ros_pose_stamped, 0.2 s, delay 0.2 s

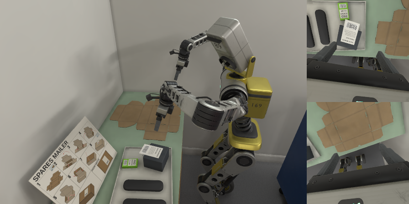R 391 -201 1113, 26 0 -97, 0 -100 0, 110. L 391 249 1044, 26 0 -97, 0 -100 0, 110. Base. Camera 155 1002 1641, 28 -81 -52, -95 -30 -5
right_pose: {position: {x: 0.3908, y: -0.2010, z: 1.1134}, orientation: {x: -0.991, y: -0.001, z: -0.131, w: 0.001}}
right_gripper: {position: 0.1100}
left_pose: {position: {x: 0.3907, y: 0.2493, z: 1.0439}, orientation: {x: 0.991, y: -0.001, z: 0.131, w: 0.001}}
left_gripper: {position: 0.1100}
base: {forward: 0.0000, left: 0.0000, turn_left: 0.000}

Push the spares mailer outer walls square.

right_pose: {position: {x: 0.3985, y: -0.2129, z: 1.0975}, orientation: {x: -0.993, y: -0.009, z: -0.120, w: 0.009}}
right_gripper: {position: 0.0700}
left_pose: {position: {x: 0.3942, y: 0.2275, z: 1.0340}, orientation: {x: 0.993, y: 0.004, z: 0.120, w: 0.007}}
left_gripper: {position: 0.0700}
base: {forward: 0.0000, left: 0.0000, turn_left: 0.001}
